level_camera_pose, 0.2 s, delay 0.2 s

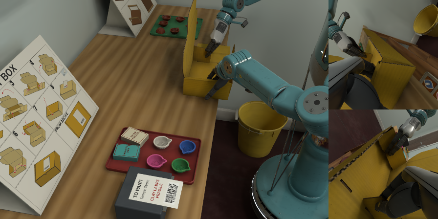R 178 655 1153, -40 91 8, -30 -4 -95, 0, tips 13 42 124, 16 52 126, 6 45 63. L 161 662 918, -45 88 12, -23 1 -97, 73, tips 15 -3 124, 21 -91 125, 4 -90 125. Base. Camera 700, 0 64 77, 100 0 0
R544664538460591508470496405000t500500500i500500500m500500500 L540665480455588512477501403073t500500500i500500500m500500500 B500500500

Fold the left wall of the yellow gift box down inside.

R545668539462592510470498405000t507536480i509463477 L539666479454588511477500403051t502479500i500499500m500513501
